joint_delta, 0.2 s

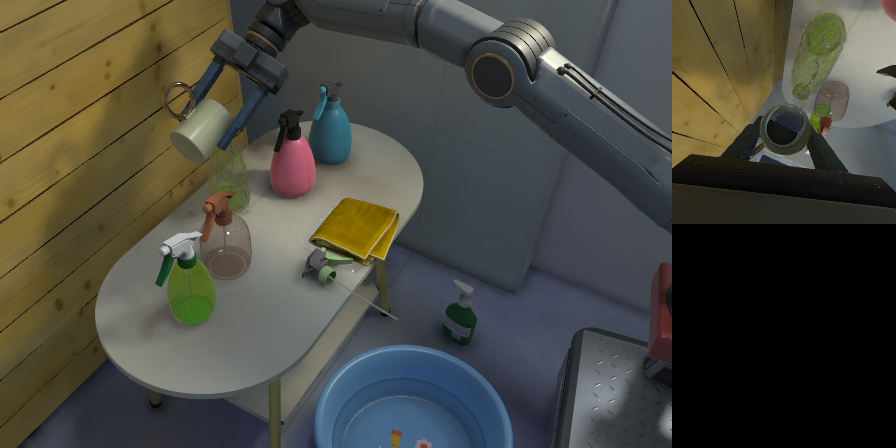R joints 20 65 37 53 81 -118, 1017 -77 594, 30 74 -61, -95 16 -27, 72. Torso joints 188. Camera 494 827 1337, 21 -70 -68, -94 -33 5

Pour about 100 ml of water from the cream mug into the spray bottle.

R504507493516509499490
